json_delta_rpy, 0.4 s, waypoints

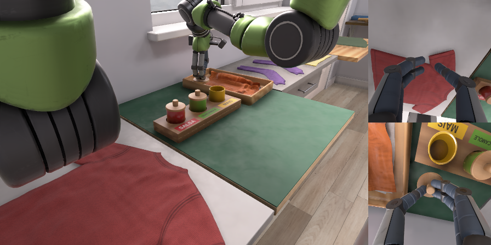R 533 -325 896, 0 0 -100, -46 89 0, 7, tips 0 -13 144, 12 11 146, -12 11 145. L 517 180 922, 0 0 -100, 28 -96 0, 19, tips 0 19 145, 12 -17 146, -12 -17 147. Base. Camera -63 250 1173, 67 -55 -50, -65 -76 -3

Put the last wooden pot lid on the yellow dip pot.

{"right": {"position": {"x": -72.4, "y": -4.7, "z": 12.0}, "rotation": {"roll": -0.1, "pitch": 0.5, "yaw": -0.1}, "grip": 0.00, "thumb": {"thumb_x": 0.0, "thumb_y": 8.0, "thumb_z": -3.2}, "index": {"index_x": 0.0, "index_y": -6.7, "index_z": -2.8}, "middle": {"middle_x": 0.0, "middle_y": -6.5, "middle_z": -2.9}}, "left": {"position": {"x": 0.2, "y": 0.0, "z": 0.0}, "thumb": {"thumb_x": 0.0, "thumb_y": 0.2, "thumb_z": 0.0}, "index": {"index_x": 0.0, "index_y": 0.3, "index_z": -0.1}, "middle": {"middle_x": 0.0, "middle_y": -0.6, "middle_z": -0.1}}, "base": {"forward": 0.0, "left": -0.1, "turn_left": 0.0}}
